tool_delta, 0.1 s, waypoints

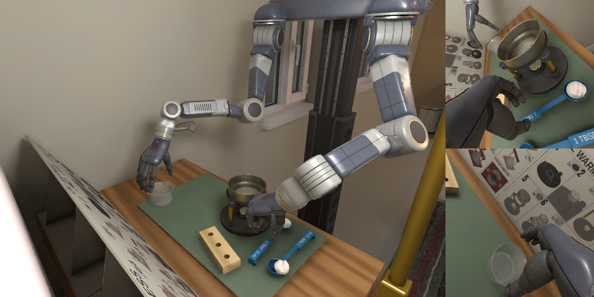R -218 450 755, -1 100 -1, -41 -1 -91, 96, tips 15 -12 123, 21 106 124, 4 106 126, -12 107 122, -28 102 104. L 101 468 528, -1 100 0, 76 1 -65, 29, tips 15 -25 125, 23 -69 125, 6 -69 125, -10 -40 66, -22 -39 59. Base. Camera 1364, -1 41 91, 100 2 0

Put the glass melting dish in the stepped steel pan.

R499501510499500499500t500503501i500497501m500497500r500497500l500501500 L500500500500500500499t500500500i500500500m500500500r500500499l500501499 B500500500
